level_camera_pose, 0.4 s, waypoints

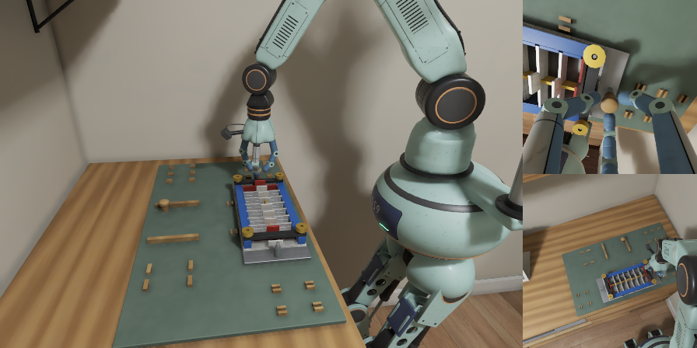R -2 427 842, -1 100 0, 11 0 99, 29, tips 0 -23 146, 19 11 146, -20 11 146. Base. Camera 1353, 1 47 88, 100 -2 0
R500607461499600500511500599029t500500500i500500500m500500500 B500500500

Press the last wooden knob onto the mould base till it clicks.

R500606461500600500511500599034t500498500i502502500m498501500
